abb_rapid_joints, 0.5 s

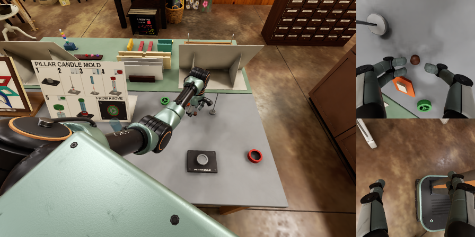R joints -41 15 72 25 -70 -107, -109 -313 630, -60 16 -78, -2 98 22, 126, tips 0 -75 146, 12 74 147, -12 74 147. L joints 36 0 60 0 -96 -9, 601 236 877, 0 0 -100, -99 16 0, 32, tips 0 25 130, 12 -24 131, -12 -24 131. Torso joints 802. Base. Head 32 55. Camera 113 38 1553, 49 30 -82, 53 -85 0
T_ROB_R: MoveAbsJ [-40.6,14.5,71.6,25.3,-70.2,-106.8], vmax, fine, tool0;
T_ROB_R: g_MoveTo 126.1;
T_ROB_R: Set_thumb [0.0,-74.9,145.6];
T_ROB_R: Set_index [11.5,73.7,146.7];
T_ROB_R: Set_middle [-11.5,73.7,146.7];
T_ROB_L: MoveAbsJ [36.0,-0.1,59.8,0.0,-95.7,-9.1], vmax, fine, tool0;
T_ROB_L: g_MoveTo 32.3;
T_ROB_L: Set_thumb [0.0,25.3,129.9];
T_ROB_L: Set_index [11.5,-24.2,131.0];
T_ROB_L: Set_middle [-11.5,-24.0,130.8];
Set_torso [802.5];
Set_base [0.0,0.0,0.0];
Set_head [31.9,55.0];

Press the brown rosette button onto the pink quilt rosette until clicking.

T_ROB_R: Set_index [11.5,73.6,146.8];
T_ROB_R: Set_middle [-11.5,73.6,146.8];
T_ROB_L: MoveAbsJ [36.1,-0.1,58.2,0.0,-94.1,-9.1], vmax, fine, tool0;
T_ROB_L: g_MoveTo 32.6;
T_ROB_L: Set_thumb [0.0,24.8,129.1];
T_ROB_L: Set_index [11.5,-23.7,131.2];
T_ROB_L: Set_middle [-11.5,-24.2,130.9];
